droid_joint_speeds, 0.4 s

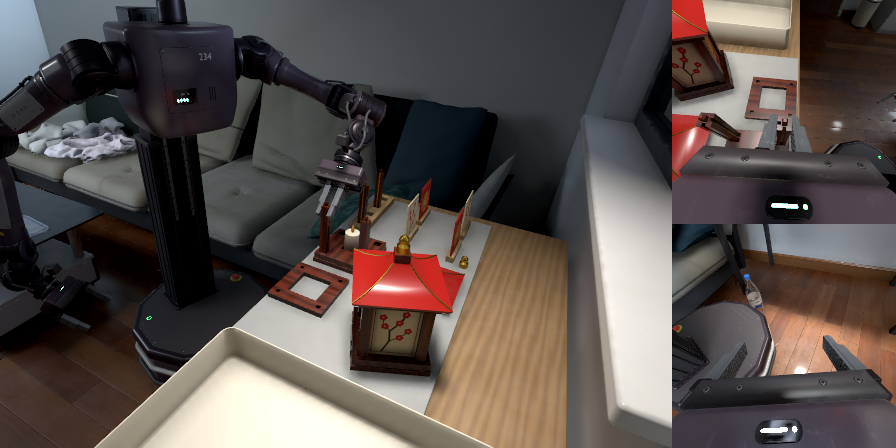R joints -43 48 -29 61 3 53 -166, 102 -365 523, 58 58 -57, 71 -71 0, 110. L joints 59 41 -56 88 -62 4 -127, 585 56 905, 23 -71 -67, -95 -31 0, 17. Torso joints 663. Base. Camera 1162 -515 1338, -60 63 -50, 70 71 5

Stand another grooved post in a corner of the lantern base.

[0.00, 0.00, 0.00, 0.00, 0.00, 0.00, 0.00, 0.00, -0.02, 0.00, -0.01, -0.01, 0.02, 0.00, -0.02, 1.00, 0.000, 0.000, 0.000, 0.000]
